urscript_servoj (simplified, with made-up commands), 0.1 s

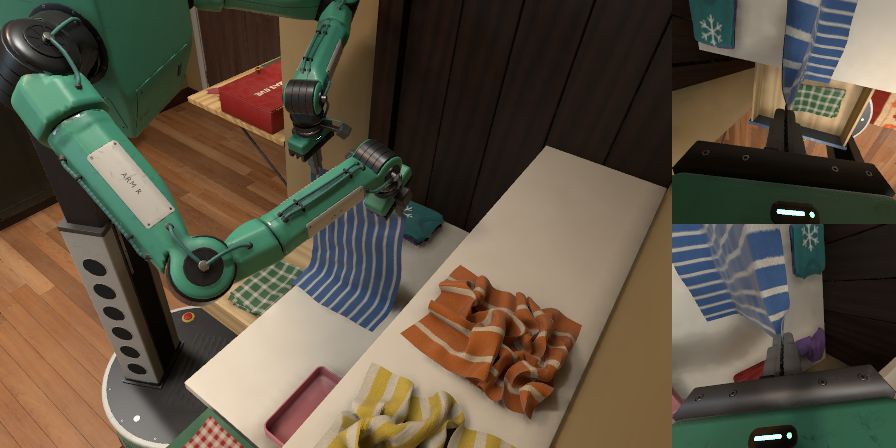R joints 49 24 -59 90 58 -69 -100, 653 -22 1122, 24 46 -85, 40 75 52, 2. L joints 78 28 -103 119 66 -90 66, 443 98 1122, 9 19 -98, -46 -86 -21, 2. Torso joints 926. Base. Camera 649 -884 1812, -12 75 -66, 98 18 3
right: servoj([0.8624, 0.4201, -1.0217, 1.5695, 1.0199, -1.1967, -1.7522])
right: rq_move(251)
left: servoj([1.3598, 0.4916, -1.8045, 2.0714, 1.1587, -1.5681, 1.1559])
left: rq_move(251)
set_torso([0.926])
set_base([0.000, 0.000, 0.0000])

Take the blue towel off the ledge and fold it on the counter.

right: servoj([0.8573, 0.3576, -1.0428, 1.4794, 0.9894, -1.1474, -1.7759])
right: rq_move(255)
left: servoj([1.3375, 0.5207, -1.8443, 2.0415, 1.0971, -1.5492, 1.1222])
left: rq_move(253)
set_base([0.000, 0.000, -0.0001])
